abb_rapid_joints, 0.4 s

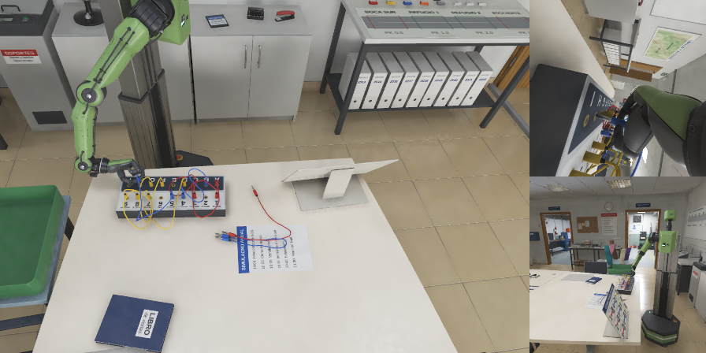R joints -43 35 38 83 -45, 82 -462 103, 86 -32 -40, 39 92 10, 1, tips 17 36 105, 19 58 107, 7 45 63, -11 43 56. Torso joints 858. Base. Camera 720 -1298 1358, -9 63 -77, 97 25 8
MoveAbsJ [-42.6,34.5,38.1,83.1,-44.9], vmax, fine, tool0;
g_MoveTo 0.5;
Set_thumb [16.7,36.1,104.6];
Set_index [18.6,57.9,107.1];
Set_middle [6.7,45.4,62.7];
Set_ring [-10.5,43.0,55.6];
Set_torso [857.7];
Set_base [0.0,0.0,0.0];

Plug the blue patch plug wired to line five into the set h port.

MoveAbsJ [-43.8,35.3,39.6,83.6,-44.9], vmax, fine, tool0;
g_MoveTo 0.4;
Set_thumb [20.7,49.0,98.6];
Set_index [21.3,43.9,98.7];
Set_middle [6.7,45.4,61.7];
Set_ring [-10.6,42.9,55.6];
Set_base [-0.2,0.0,0.0];
